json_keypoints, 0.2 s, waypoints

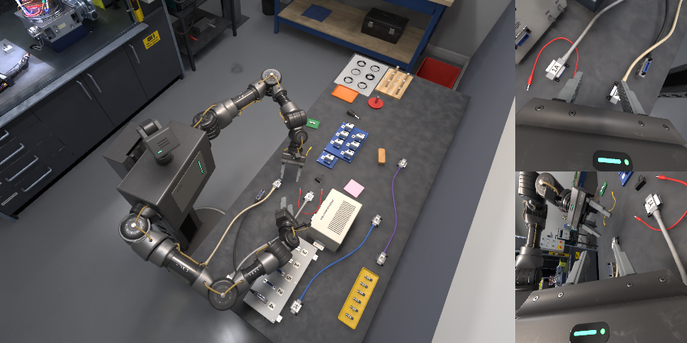R 506 130 160, -32 89 -32, 62 -5 -78, 44. L 464 292 105, 10 -63 -77, -99 -16 0, 64. Base. Camera 632 -418 1332, -23 47 -85, 92 40 -2
{"right": {"points": [544.5, 23.2, 197.5, 486.3, 132.2, 184.6, 526.2, 128.8, 134.7]}, "left": {"points": [452.2, 367.7, 197.0, 422.6, 285.0, 105.1, 505.8, 298.2, 105.0]}, "base": [0.0, 0.0, 0.000]}

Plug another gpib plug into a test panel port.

{"right": {"points": [544.1, 22.7, 197.3, 486.1, 131.7, 184.1, 525.6, 128.3, 134.6]}, "left": {"points": [428.1, 401.9, 170.0, 376.7, 330.7, 78.0, 460.3, 320.0, 78.2]}, "base": [0.2, 0.0, 0.000]}
